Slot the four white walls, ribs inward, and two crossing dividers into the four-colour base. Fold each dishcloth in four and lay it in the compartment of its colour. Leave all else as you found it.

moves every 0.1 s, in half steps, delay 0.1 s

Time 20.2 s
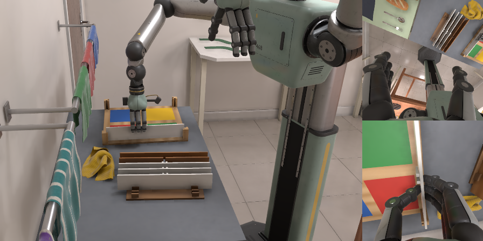C526 R461684602504599489516489402000t500490644i523507646m500507646r477507646e486571666 L531562491499600500454499589126t500576645i523426647m500426647r477426647e608494484

R502502500
R502500500
R502500500
R502502500
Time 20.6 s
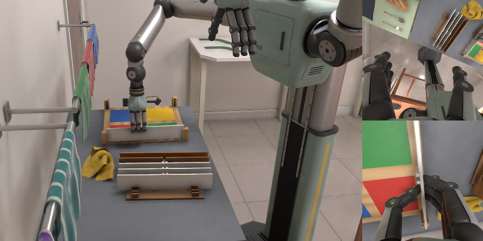C526 R462686602504599489516489402000t500490644i523507646m500507646r477507646e486572665 L531562491499600501454499589126t500576645i523426647m500426647r477426647e608494484

hold
R502500500
R502502501
hold
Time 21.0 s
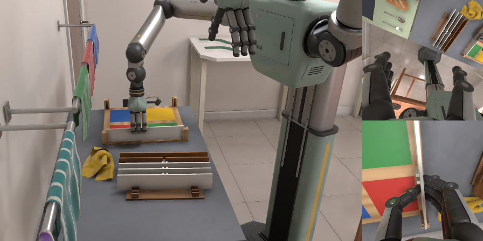C526 R462686602503599489516489402000t500490644i523507646m500507646r477507646e486572665 L531562491499600500454499589126t500576645i523426647m500426647r477426647e608494484

R502502501
hold
hold
R502498500
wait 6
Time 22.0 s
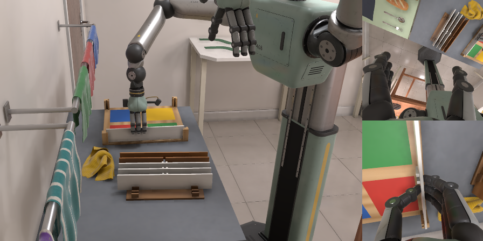C526 R462686602503599489516489402001t500489644i523508647m500508647r477508647e486572665 L531562491499600500454499589126t500576645i523426647m500426647r477426647e608494484

hold
Rt500519490i500487494m500488494r500487494
Rt500506498i500496499m500496499r500496499
Rt500499500i500501500m500501500r500501500
hold
Rt500500499i500501499r500501499
Rt500500499m500501499
Rt500497500i500503500m500503500r500503500
Rt500493500i500508500m500509500r500508500
Rt500492501m500508500
Rt500495501m500505500
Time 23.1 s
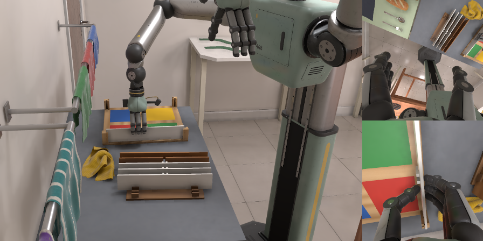C526 R462686602504599489516489402009t500485644i523512646m500512646r477512646e486572665 L531562491499600501454499589126t500576645i523426647m500426647r477426647e608494484

Rt500499500
Rt500500501
hold
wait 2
R502488500
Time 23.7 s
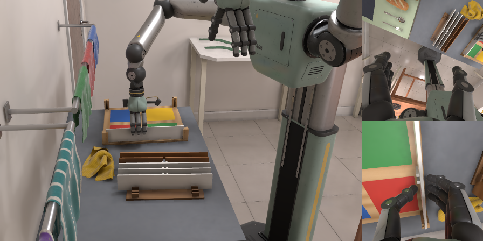C526 R462686602504599489516489402018t500481645i523517646m500517646r477517646e486572665 L531562491499600500454499589126t500576645i523426647m500426647r477426647e608494484

R502474500
R504458499
R506448492
R514454462502502500500
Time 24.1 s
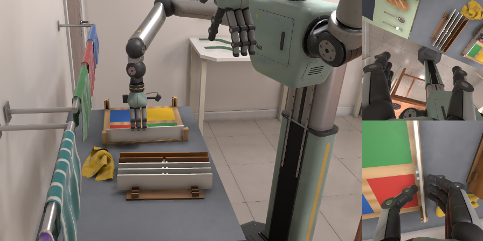C526 R462680601503599489516488402018t500481645i523517646m500517646r477517646e487570667 L531562491499600500454499589126t500576645i523426647m500426647r477426647e608494484

R521474431504502499500
R523486414504502501500e470492425
R524496412504504501500e471494414
R526498410
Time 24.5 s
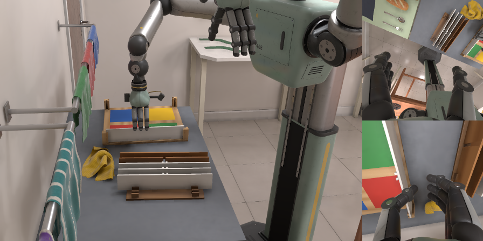C526 R466675587503600491514491401018t500481645i523517646m500517646r477517646e483568658 L531562491499600500454499589126t500576645i523426647m500426647r477426647e608494484

R528498409502502501500
R526498412504502501500
R525498414504504501500
R525498414
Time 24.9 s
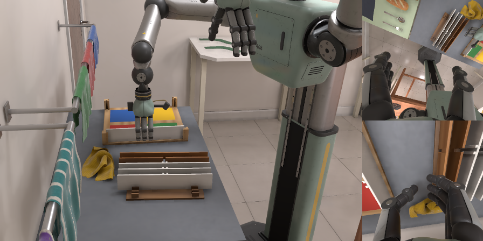C526 R471675567502600494512494401018t500481645i523517646m500517646r477517646e479568639 L531562491499600500454499589126t500576645i523426647m500426647r477426647e608494484

R525498414502502501500e499504410
R525500416504502501500e502500405
R525498414502504501500e509504407
R525498414502504501500
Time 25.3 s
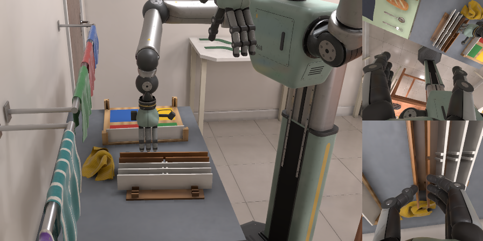C526 R475675550501600496510496401018t500481645i523517646m500517646r477517646e479569619 L531563491499600500454499589126t500576645i523426647m500426647r477426647e608494484

R525498416502502501500
R525498416502502500500
R525500414502502500500
R520504429502502501500
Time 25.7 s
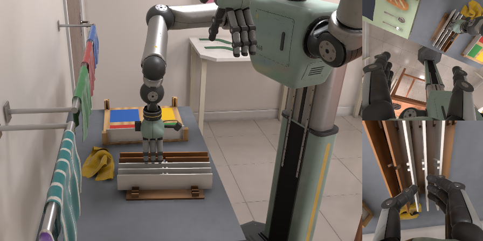C526 R481675531501600499508498400018t500481645i523517646m500517646r477517646e484572599 L531562491499600501454499589126t500576645i523426647m500426647r477426647e608494484

R516510447502502501500
R508520473
R503524495
R500514502
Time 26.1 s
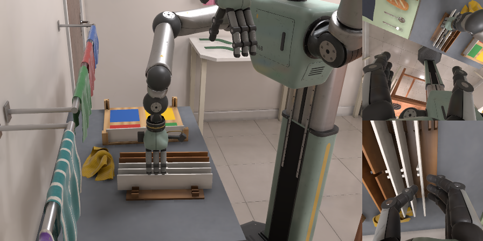C526 R484679519501600501507501400018t500481645i523517646m500517646r477517646e490575585 L531563490499600501454499589126t500576645i523426647m500426647r477426647e608494484

hold
hold
hold
hold
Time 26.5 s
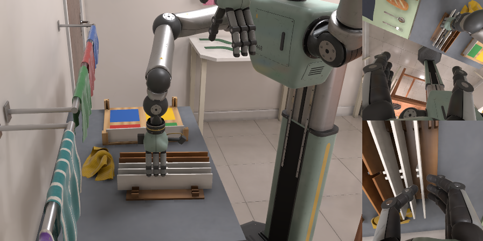C526 R484680519501600501507500400018t500481645i523517646m500517646r477517646e490576585 L531563491499600501454499589126t500576645i523426647m500426647r477426647e608494484

hold
R501498506
Re501492498
hold
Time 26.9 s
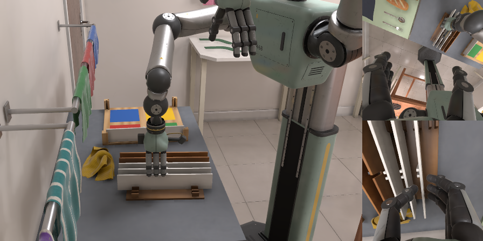C526 R484680519501600500507500400018t500481645i523517646m500517646r477517646e490576585 L531563491499600501454499589126t500576645i523426647m500426647r477426647e608494484

R500498502
hold
hold
R501504504
R501510504
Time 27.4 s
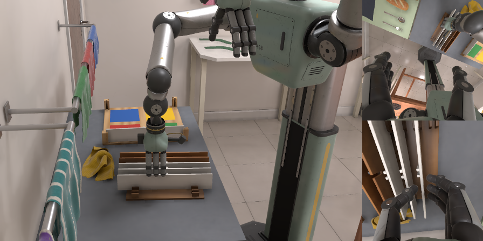C526 R484680519500600500507500400018t500481645i523517646m500517646r477517646e490575585 L531563491499600501454499589126t500576645i523426647m500426647r477426647e608494484

R501512504
R502514501
R502516501
R502516501
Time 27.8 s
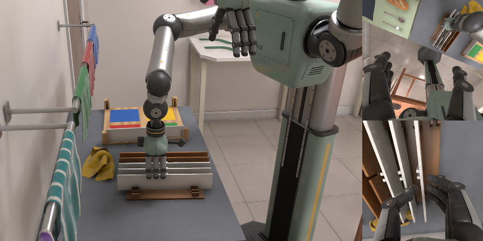C526 R484683519501600501507500400018t500481645i523517646m500517646r477517646e491577585 L531563491499600501454499589126t500576645i523426647m500426647r477426647e608494484

R500512502
R501510504
R501508504
R501506504
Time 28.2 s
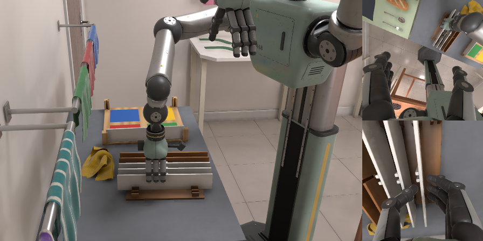C526 R484686519501600501507500400018t500481645i523517646m500517646r477517646e491579584 L531563491499600501454499589126t500576645i523426647m500426647r477426647e608494484

R502502501
hold
hold
Rt500503499i500499500m500499500r500499500
Rt500506499i500496500m500496500r500496500
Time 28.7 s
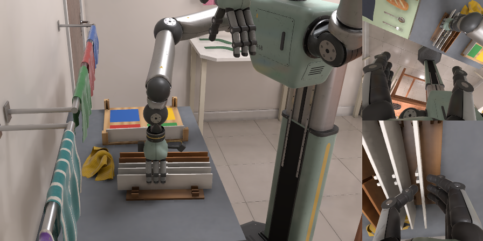C526 R484687519500600501507501400018t500481645i523517646m500517646r477517646e491580584 L531563491499600501454499589126t500576645i523426647m500426647r477426647e608494484

hold
Rt500505500i500496500m500496500r500496500
Rt500504500i500496500m500496500r500496500
Rt500504500i500496500m500496500r500496500
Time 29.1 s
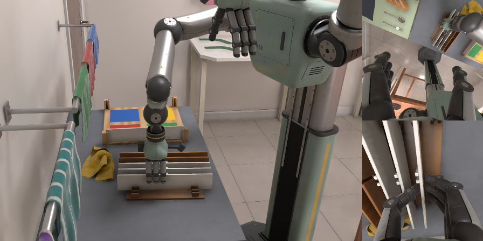C526 R484687519500600500507500400010t500486644i523514646m500514646r477514646e491580584 L531563491499600501454499589126t500576645i523426647m500426647r477426647e608494484

Rt500504500i500496500m500496500r500496500
Rt500504500i500495500m500495500r500496500
Rt500499500i500495500m500501500r500501500
Rt500506497i500497499m500497499r500497499
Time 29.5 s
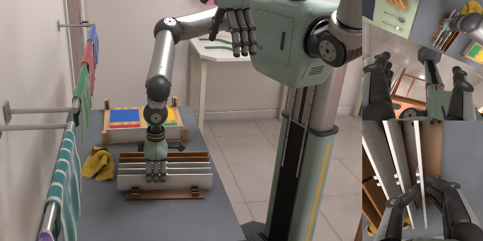C526 R484687519500600500507500400004t500489645i523510647m500510647r477510647e491580584 L531563491499600501454499589126t500576645i523426647m500426647r477426647e608494484

Rt500519490i500492496m500491496r500491496
Rt500529482i500486493m500485493r500485493
Rt500530481i500484492m500484492r500484492
Rm500483492
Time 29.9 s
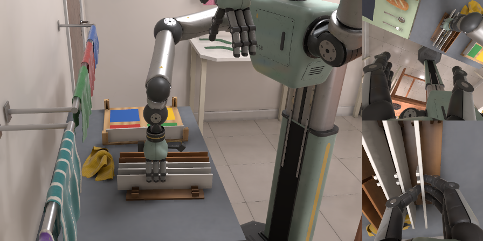C526 R484687519501600500507500400000t500491644i523509647m500509646r477509646e491580584 L531563491499600501454499589126t500576645i523426647m500426647r477426647e608494484

Ri500483492
Rr500484493
R501498504
R501496504
R501486504
R501472504
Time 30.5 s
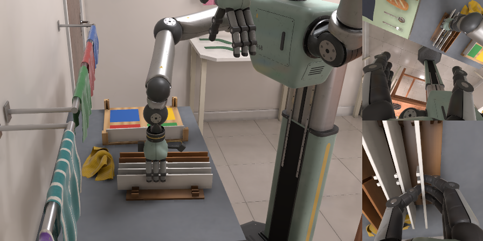C526 R484687519500600500507500400000t500491644i523509646m500509646r477509646e491580584 L531563491499600501454499589126t500576645i523426647m500426647r477426647e608494484

R503458503
R501444504
R500428502
R502424508500502500500
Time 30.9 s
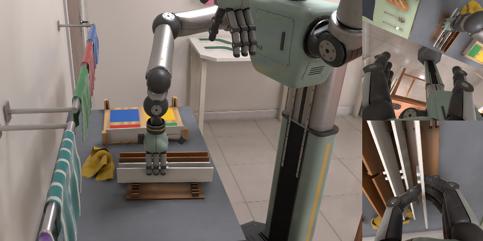C526 R484679519500600500507500400000t500491644i523509646m500509646r477509646e490575586 L531563491499600501454499589126t500576645i523426647m500426647r477426647e608494484

R493440530500510500500e483456533
R482460556498518500500e478454553
R474482574498524500500e473474568
R472492583498526500500e473492576
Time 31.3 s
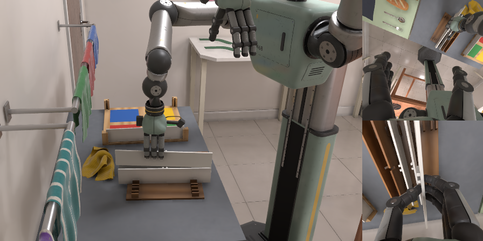C526 R482667523500600500501500400000t500491644i523509646m500509646r477509646e486565594 L531563491499600501454499589126t500576645i523426647m500426647r477426647e608495484

R473498585498526500500e476502580
R472498583498528500500e480500581
R474500580498528500500
R475498578498526500500
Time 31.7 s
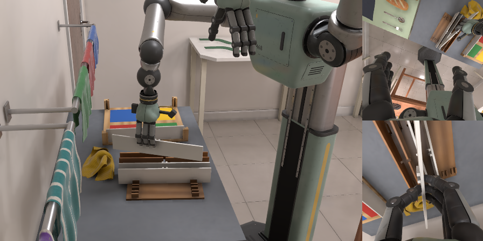C526 R476665540499600498482498402000t500492644i523509646m500509646r477509646e480564612 L531562491499600501454499589126t500576645i523426647m500426647r477426647e608494484

R475498578498526500500
R476498580498526500500
R474498580498526500500e502498576
R474498580498526500500t500527483i500483491r500483492e505496575
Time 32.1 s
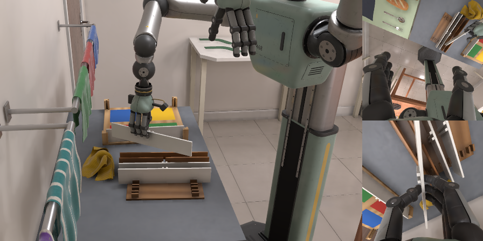C526 R469665559497600497460496409000t500492644i523509646m500509646r477509646e478565629 L531562491499600501454499589126t500576645i523426647m500426647r477426647e608495484

R473498578496526501500
R473498578496526501500
R474498580498526500500
R475498578498526500500
